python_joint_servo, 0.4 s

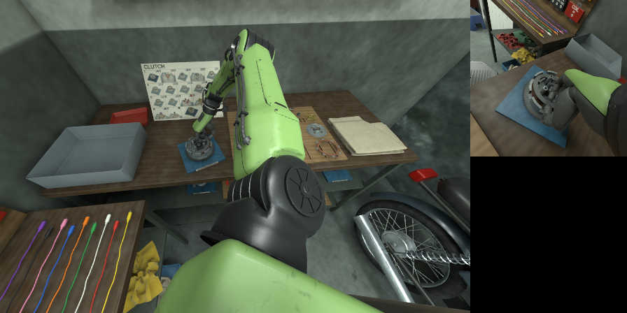R joints -60 117 70 51 75, 415 -495 73, -17 -1 -99, 61 78 -12, 5, tips 18 32 106, 19 59 108, 6 44 64, -10 42 57. Torso joints 723. Base. Head -66 52. Camera 81 -69 621, 25 -56 -79, -91 -41 0
arm.servo_j([-1.039, 2.041, 1.222, 0.894, 1.311])
arm.gripper.move(0.005)
arm.move_thumb(0.018, 0.032, 0.106)
arm.move_index(0.019, 0.059, 0.108)
arm.move_middle(0.006, 0.044, 0.064)
arm.move_ring(-0.010, 0.042, 0.057)
torso.move(0.723)
base.move(0.000, 0.000, 0.000)
head.move(-1.153, 0.909)

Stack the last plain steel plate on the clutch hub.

arm.servo_j([-1.040, 2.042, 1.220, 0.898, 1.311])
arm.gripper.move(0.013)
arm.move_thumb(0.018, 0.028, 0.106)
arm.move_index(0.018, 0.067, 0.108)
arm.move_middle(0.006, 0.044, 0.072)
arm.move_ring(-0.010, 0.041, 0.064)
